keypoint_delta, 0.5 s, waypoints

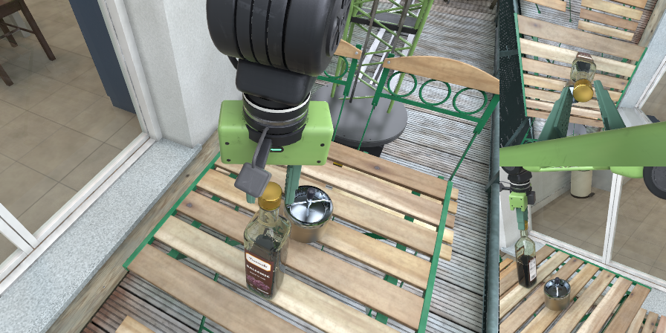R 22 349 256, 0 100 0, -100 0 3, 38. Camera 1327, -1 75 66, 100 1 0

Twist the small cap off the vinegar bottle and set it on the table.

R500501500462500501538500499
